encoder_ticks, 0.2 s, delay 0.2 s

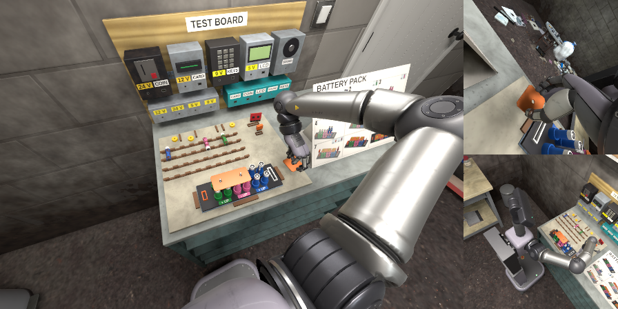R joints 153 60 8 102 122 102 13, 331 -369 919, 0 -1 -100, -100 -5 0, 39, tips 12 14 104, 20 65 105, 6 67 105, -8 36 48. Torso joints 720. Base. Head -25 52. Camera 119 -35 1385, 56 -26 -79, -42 -91 0
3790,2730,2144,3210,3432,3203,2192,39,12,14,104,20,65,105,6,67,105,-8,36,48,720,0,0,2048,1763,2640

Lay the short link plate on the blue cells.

3768,2628,2246,3255,3600,3189,2358,24,14,31,101,19,58,104,6,58,103,-8,35,48,720,0,0,2048,1763,2640
